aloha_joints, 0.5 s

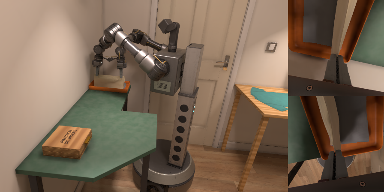R joints 112 -6 -93 94 -83 23 172, 433 44 121, -4 -2 -100, 32 -95 0, 2. L joints 125 0 -139 79 -48 37 -171, 620 106 121, 10 3 -99, -32 95 0, 2. Torso joints 598. Base. Camera -298 1440 642, 32 -86 -40, -92 -38 7
[2.180, -0.007, -2.419, 1.387, -0.841, 0.638, -2.986, 0.02, 1.947, -0.100, -1.629, 1.649, -1.452, 0.403, 3.006, 0.02, 0.598, 0.000, 0.000, 0.000]

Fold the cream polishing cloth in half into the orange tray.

[2.096, -0.090, -2.425, 1.285, -0.827, 0.631, -2.966, 0.01, 1.866, -0.013, -1.649, 1.737, -1.445, 0.309, 3.011, 0.01, 0.598, 0.000, 0.000, 0.000]
